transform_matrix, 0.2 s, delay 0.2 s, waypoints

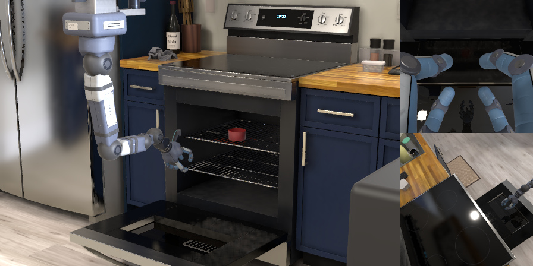R 507 17 532, 77 2 -64, -44 -72 -54, 52, tips 0 -34 146, 33 0 147, 0 35 147, -34 0 146. Base. Camera -1655 -1793 1342, 76 60 -23, 62 -78 0
matrix: 0.472 -0.436 0.767 0.507 -0.697 -0.716 0.022 0.017 0.540 -0.545 -0.642 0.532; gripper: 0.052; thumb: 0.000 -0.034 0.146; index: 0.033 0.000 0.147; middle: 0.000 0.035 0.147; ring: -0.034 0.000 0.146
base: 0.000 0.000 0.000

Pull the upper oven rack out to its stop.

matrix: 0.442 -0.406 0.800 0.538 -0.699 -0.715 0.023 0.015 0.562 -0.569 -0.600 0.567; gripper: 0.053; thumb: 0.000 -0.033 0.146; ring: -0.035 0.000 0.147
base: 0.000 0.000 0.001
